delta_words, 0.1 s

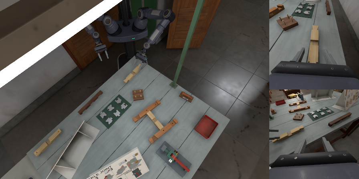R -382 1071 897, 30 57 -76, -93 0 -36, 56. L -77 1182 867, -50 63 -60, -77 -1 63, 66. Base. Camera 1251, -7 89 45, 100 8 0

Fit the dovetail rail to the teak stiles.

R right 0 L left 13 down 20 near 17 tipright 1 B500500500
